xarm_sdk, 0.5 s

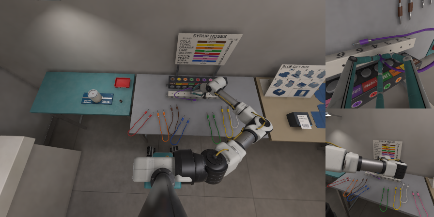R 612 -265 75, 23 42 -88, 56 68 47, 8, tips 0 -5 197, 11 7 198, -10 8 198. Base. Head 0 68. Camera 31 -9 1145, 37 0 -93, 0 -100 0
arm.set_servo_cartesian([611.9, -264.7, 75.5, 151.7, -4.6, 143.0])
arm.set_gripper_position(38)
arm.move_thumb(0.0, -4.9, 197.1)
arm.move_index(11.4, 6.8, 198.1)
arm.move_middle(-10.0, 7.6, 197.9)
base.move(0.0, 0.0, 0.0)
head.move(0.1, 68.0)

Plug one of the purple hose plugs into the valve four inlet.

arm.set_servo_cartesian([611.5, -264.8, 70.1, 152.0, -4.7, 143.0])
arm.set_gripper_position(54)
arm.move_thumb(0.0, -0.5, 195.6)
arm.move_index(-17.8, -2.2, 185.5)
arm.move_middle(17.7, -3.1, 185.9)
base.move(-0.1, 0.1, 0.0)
